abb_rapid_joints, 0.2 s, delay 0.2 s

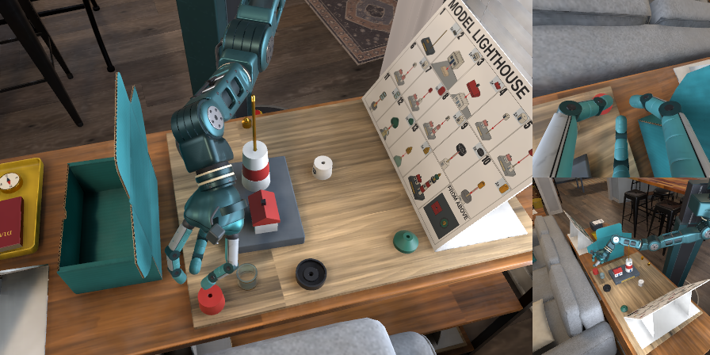R joints 88 69 39 34 -64 87, 133 -751 98, -14 -62 -77, -97 22 0, 30, tips 0 -23 153, 20 12 152, -20 12 153. Torso joints 449. Base. Camera 343 -1026 792, -18 57 -80, 96 29 -1
MoveAbsJ [88.4,68.6,38.7,33.6,-64.5,86.8], vmax, fine, tool0;
g_MoveTo 30.2;
Set_thumb [0.0,-23.4,152.6];
Set_index [20.1,11.6,152.4];
Set_middle [-20.4,11.8,152.7];
Set_torso [448.6];
Set_base [0.0,0.0,0.0];

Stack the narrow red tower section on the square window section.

MoveAbsJ [88.4,68.9,38.6,33.5,-64.7,86.9], vmax, fine, tool0;
g_MoveTo 29.9;
Set_thumb [0.0,-23.2,151.9];
Set_index [20.7,11.4,152.5];
Set_middle [-20.3,11.6,152.8];
Set_torso [429.1];
Set_base [-0.1,0.0,0.0];
